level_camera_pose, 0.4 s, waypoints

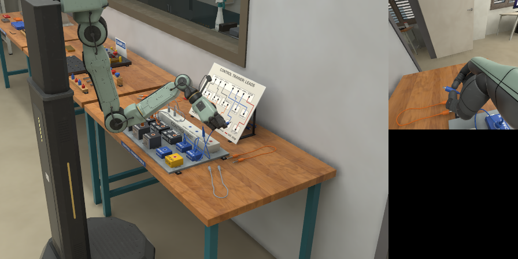R 142 910 1892, 66 74 11, 13 4 -99, 0, tips 23 42 129, 24 67 131, 8 54 75, -13 51 68. Base. Camera 1078, 0 44 90, 100 -1 0
R536727723566574511513504401000t500500500i500500500m500500500r500500500 B500500500

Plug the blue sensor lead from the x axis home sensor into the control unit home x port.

R531726729553582522538499408000t502507496i502492495
